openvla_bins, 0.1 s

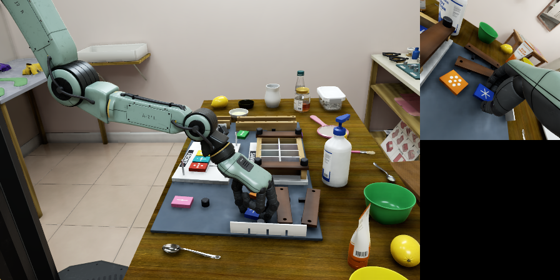R 113 178 888, 7 90 43, 89 13 -43, 36, tips 20 27 149, 31 82 150, 8 82 150, -13 48 80. Base. Camera 577, -7 -90 -43

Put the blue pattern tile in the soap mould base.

128 127 128 128 128 128 45 128 131 128 128 128 128 128 128 128 128 128 126 128 128 128
